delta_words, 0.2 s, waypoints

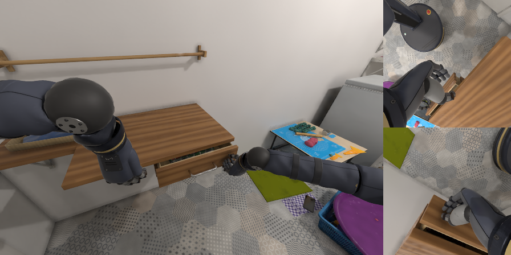R 184 486 482, -28 28 92, 8 96 -27, 5, tips 15 36 125, 21 56 126, 4 56 125, -12 56 121, -28 58 109. L -168 277 273, -7 57 82, -4 -82 57, 40, tips 15 -19 124, 21 -75 125, 4 -74 125, -13 -74 121, -28 -77 109. Base. Head 0 33. Camera 1219, 0 54 84, 100 0 0

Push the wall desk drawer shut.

R left 10 away 15 tipaway 1 open 6t499494501i500500500m500500499r500500500l500500500 L right 0 close 1t500500500i500500500m500499500r500500500l500501500
